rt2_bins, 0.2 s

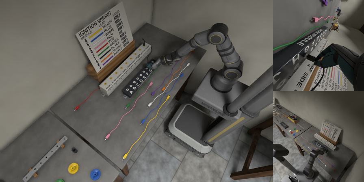R 563 160 935, 87 -2 -49, 0 100 -4, 0, tips 9 36 104, 13 48 106, 5 37 56. Base. Camera 159 859 1873, 30 -43 -85, -81 -59 1

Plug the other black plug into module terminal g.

0 127 128 124 128 128 128 255 128 128 128 128 128 128 128 128 127 128 128 128
